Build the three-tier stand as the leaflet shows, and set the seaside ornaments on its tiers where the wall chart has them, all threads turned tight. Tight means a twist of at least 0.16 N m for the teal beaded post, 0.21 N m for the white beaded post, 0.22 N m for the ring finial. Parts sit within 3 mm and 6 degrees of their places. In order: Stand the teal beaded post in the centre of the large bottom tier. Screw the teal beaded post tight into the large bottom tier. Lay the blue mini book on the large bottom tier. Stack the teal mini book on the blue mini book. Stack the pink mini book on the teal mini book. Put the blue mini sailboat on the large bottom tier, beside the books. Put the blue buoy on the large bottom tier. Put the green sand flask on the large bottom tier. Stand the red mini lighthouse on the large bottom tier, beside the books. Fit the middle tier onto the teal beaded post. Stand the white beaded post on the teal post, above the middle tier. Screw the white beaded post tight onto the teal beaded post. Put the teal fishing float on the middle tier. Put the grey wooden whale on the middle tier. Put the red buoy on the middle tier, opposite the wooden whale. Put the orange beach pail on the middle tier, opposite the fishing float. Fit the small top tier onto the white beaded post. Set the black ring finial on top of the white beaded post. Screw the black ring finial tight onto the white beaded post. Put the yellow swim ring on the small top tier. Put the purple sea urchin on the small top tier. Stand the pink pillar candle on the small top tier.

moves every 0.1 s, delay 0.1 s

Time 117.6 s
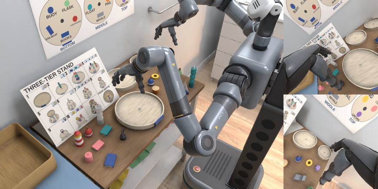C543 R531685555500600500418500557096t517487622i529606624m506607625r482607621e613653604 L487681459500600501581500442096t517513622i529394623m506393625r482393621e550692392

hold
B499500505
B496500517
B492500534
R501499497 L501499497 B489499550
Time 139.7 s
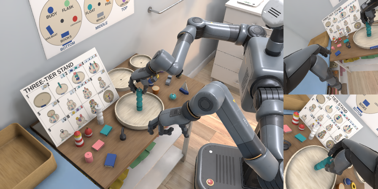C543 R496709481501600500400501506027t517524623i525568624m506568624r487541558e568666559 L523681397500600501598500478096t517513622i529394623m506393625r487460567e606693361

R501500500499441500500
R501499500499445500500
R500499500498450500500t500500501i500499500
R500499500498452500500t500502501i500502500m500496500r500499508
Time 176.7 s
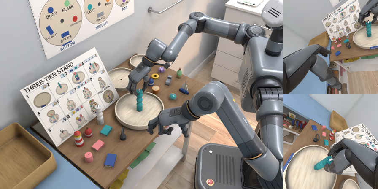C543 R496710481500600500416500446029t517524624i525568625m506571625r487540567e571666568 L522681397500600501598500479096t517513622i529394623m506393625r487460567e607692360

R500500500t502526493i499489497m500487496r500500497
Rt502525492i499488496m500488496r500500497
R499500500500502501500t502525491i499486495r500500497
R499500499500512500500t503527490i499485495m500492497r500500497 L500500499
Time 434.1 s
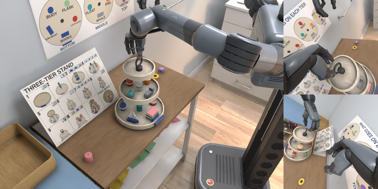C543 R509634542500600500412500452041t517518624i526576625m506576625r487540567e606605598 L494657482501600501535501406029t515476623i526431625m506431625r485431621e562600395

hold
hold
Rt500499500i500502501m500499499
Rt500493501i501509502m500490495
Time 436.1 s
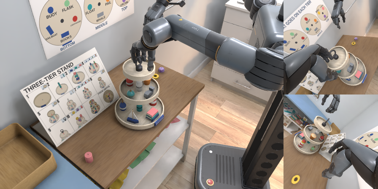C543 R513676546480598501444490418038t517508624i527581625m506544575r487540567e613619605 L505662456500600502547502412047t517485623i526422625m506421625r485421621e580603377

R506555507502483506500t500505500i499492499m500500499r500500499 L512544473499495499500
R505554507502483507500t500499500i500499500m500500499r500500501 L510548477499496500500
R506553507502483507500t500502500m500499500r500500501 L508551481500497500500
R506553505502483507500m500500501e494525500 L508552482500497500500
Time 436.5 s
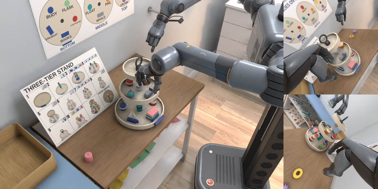C543 R515700549471596497468487406034t517511624i526579625m506544575r487540567e613630607 L509683447500600501552501415047t517485623i526422625m506421625r485421621e586609371

R505554505502483507500e494527499 L507551483500497500500
R505554506502482507500r500500499e494532497 L506547484500498500500e498506499
R506554507502482507500e495534496 L506540487500498500500
R506549506502484506500 L504526492
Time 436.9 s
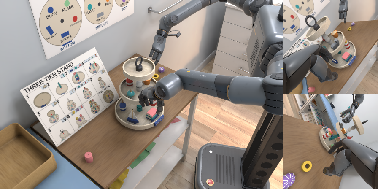C543 R517723551462592490495488401032t517513624i527580625m506544575r487540567e610643606 L512702440501600501555500417047t517485623i526422625m506421625r485421621e585612370

R505541505502487505500 L503512496
R503526503501491504500
R502511501
R500502500
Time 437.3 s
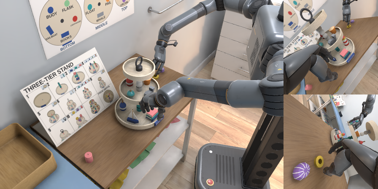C543 R518733552459590487506489401032t517513624i527580625m506544575r487540566e609652604 L512704440500600501555501417047t517485623i526422625m506421625r485421621e585613370

hold
hold
R500509500501500500500
R500519501
R500523500
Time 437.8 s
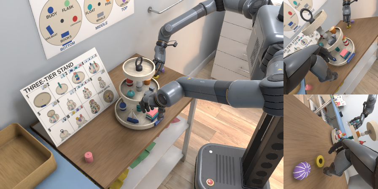C543 R518736552460591488506490401032t517513624i527580625m506544575r487540566e608654603 L512704440500600501555501417047t517485623i526422625m506421625r485421621e585613370

R500519500
R500511500e497503497
R500503500
hold
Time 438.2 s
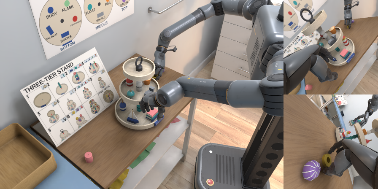C543 R517742552459591488506490401032t517513624i527580625m506544575r487540566e607657601 L512704440500600501555501417047t517485623i526422625m506421625r485421621e585612370

Rt500502500i500497500
Rt500504500i499495500
Ri499495500
Rt501504500i500494500
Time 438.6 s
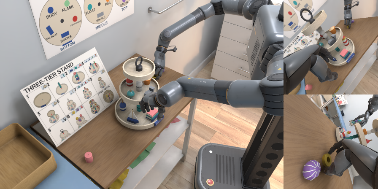C543 R517742552459591488506490401028t516515624i526575625m506544575r487540566e607657601 L512704440500600501555501417047t517485623i526422625m506421625r485421621e585612370

Rt501504500i500494500
Rt501505500i499494500
Rt501505500i500494500
Rt501502499i500497499m500500499
Rt501506499i499494498m500500498r500500499
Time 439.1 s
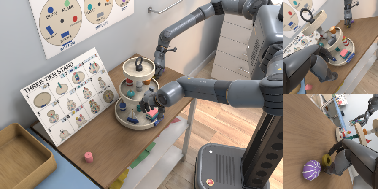C543 R518742552459591488506490401024t516517624i526570626m506544575r487540566e607657601 L512704440500600501555501417047t517485623i526422625m506421625r485421621e585612370

R500501500t501510498i499491497m500500497r500500497
Rt502507500i500495499m500500497
Rt502505500i500497500m500500497r500500497
Rm500500497r500500497
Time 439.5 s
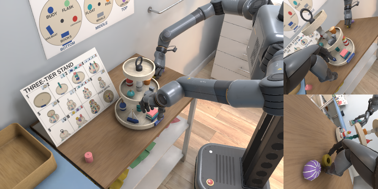C543 R518742552459591488506490401023t515517624i526570625m506544572r487540563e607657601 L512704440500600501555501417047t517485623i526422625m506421625r485421621e585612370

Rt502506500i500494499m500500497r500500497
Rt502507499i500493498m500500497
R500498500t502509499i499492498m500500497r500501498
R497484497t502510499i499491498m500500497r500501498
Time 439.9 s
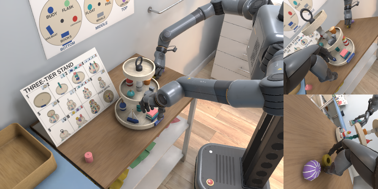C543 R518742552459591488506490401023t516517624i526569625m506544568r487540560e607657601 L512704440500600501555501417047t517485623i526422625m506421625r485421621e585612370

R492468494t502506499i500494499m500500497r500501498
R485460488500499500500t502504499i500496499m500500499r500501499
R478459481500497500500t501504499e483484495
R474458478500497500500m500500502r500500501e477484491
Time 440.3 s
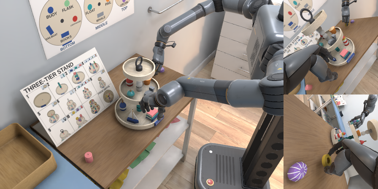C543 R513729548460591488507490401023t517517623i526569625m506544565r487542558e604650601 L512704440500600501555501417047t517485623i526422625m506421625r485421621e585613370

R474459478500497500500
R476459478500497500500
R477459478500498500500
R479457476500498500500
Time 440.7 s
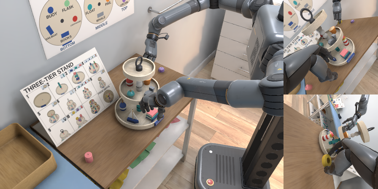C543 R502711538460591486512490401023t516517623i526569625m506544567r487542559e595645597 L512704440500600501555501417047t517485623i526422625m506421625r485421621e585612370

R480458475500497500500e479483485
R481458474500497500500
R482458474500498500500
R483458474500498501500
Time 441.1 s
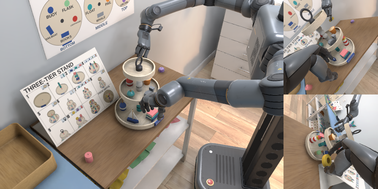C543 R493690526461591484516490402023t516517623i526569625m506544567r487542559e586638589 L512704440500600501555501417047t517485623i526422625m506421625r485421621e585612370

R483457474500497501500e480484479
R484457473500497500500e481482476
R486459471500497500500e480483474
R487463467500497500500e482482471
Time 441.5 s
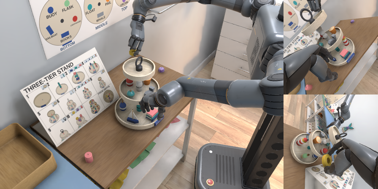C543 R486672514462591483521490403023t516517623i526569625m506544567r487542559e577631579 L512704440500600501555501417047t517485623i526422625m506421625r485421621e585612370

R488467462500497501500
R489471457500497501500
R491477455500496500500
R493486453500496500500
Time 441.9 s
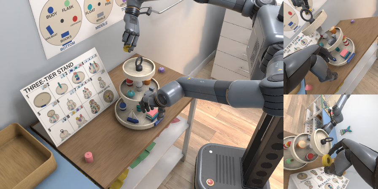C543 R481659496463591481526490404023t516517623i526569625m506544567r487542559e570626563 L512704440500600501555501417047t517485623i526422625m506421625r485421621e585613370

R496497452500496501500e488496461
R501510455500497501500t500506500r500500501e493500471
R506519464500497501500t500505500
R512523483t500506500i499495499
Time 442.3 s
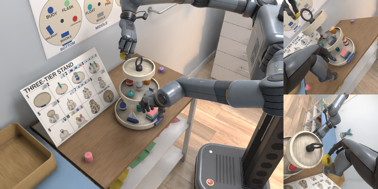C543 R481661478464591479531491405023t516517623i526569625m506544567r487542560e566626550 L512704440500600501555501417047t517485623i526422625m506421625r485421621e585613370

R515521500t501505499i500496499r500500499
R511513506i500495499
R505504504 L500500502
R501500500t501504500 L500500500
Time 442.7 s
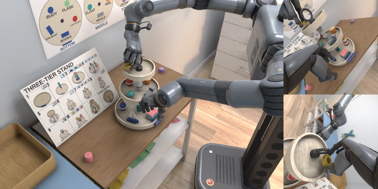C543 R486668477463591479531491406023t516517623i526570625m506544567r487542559e567629556 L512704440500600501555501417047t517485623i526422625m506421625r485421621e585613370

R500500498500500499500r500500501
hold
R500501500
R500507500499500500500
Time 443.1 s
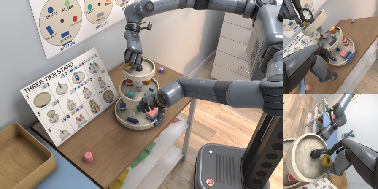C543 R486668476464591479531490406023t516517623i526569625m506544567r487542560e567629556 L512704440500600501555501417047t517485623i526422625m506421625r485421621e585613370

R500513499498500500500
R500514498
R500510498499500500500t501504500i500497500
R500505500t500501500i500499500
